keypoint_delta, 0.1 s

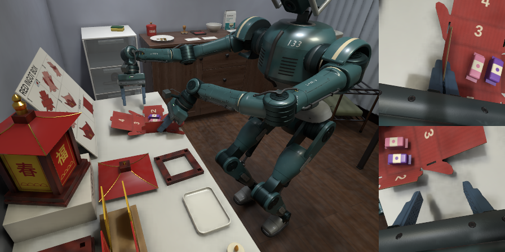R -230 494 925, 11 86 -50, -98 1 -19, 72. L -100 517 761, -64 75 -13, -19 1 98, 1. Base. Camera 534, 1 55 83, 100 -2 0

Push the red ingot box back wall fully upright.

R503513492501499499501500500 L500504500501500497499500506 B500500500
